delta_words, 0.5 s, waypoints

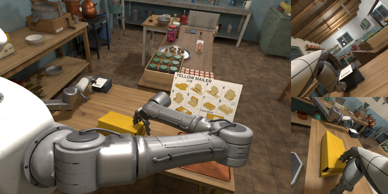R 15 725 643, 1 99 -17, -56 14 81, 93, tips 10 -4 134, 25 106 136, 6 106 136, -11 106 132. L -334 774 1048, 20 74 64, -21 67 -71, 48, tips 13 -19 134, 25 -83 136, 6 -83 136, -11 -83 131. Base. Camera 885, 3 63 78, 100 -5 0

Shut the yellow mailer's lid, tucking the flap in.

R left 44 up 7 away 11 tipnear 3 ccw 9 tipright 3 open 1t500500500i500499500m500500500r500500500 L right 0 open 1t500500500i500500500m500500500r500501500 B500500500
